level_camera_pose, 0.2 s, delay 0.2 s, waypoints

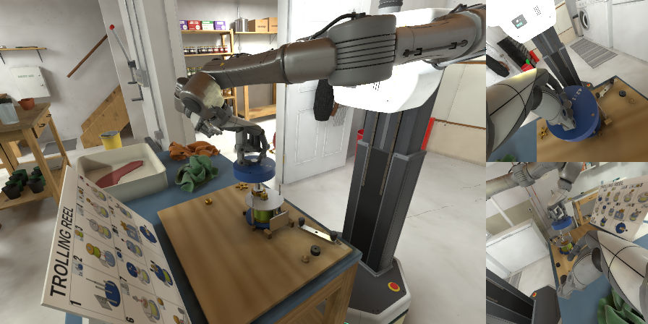R -97 287 902, 82 57 -5, -6 0 -100, 21, tips 15 24 122, 17 77 124, 7 47 80, -11 43 71. L 18 281 586, 12 98 -13, -86 4 -50, 7, tips 17 -34 122, 19 -66 124, 7 -48 68, -11 -46 60. Base. Camera 498, -2 43 90, 100 4 0
R476572475582557495494500400021t500500500i500500500m500500500r500500500 L505570396512598487414504450007t500500500i500500500m500500500r500500500 B500500500

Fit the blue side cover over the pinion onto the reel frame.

R476572475582558495494499400021r500501500 L508569398506598483401504491000t502485495i503515493r500501501
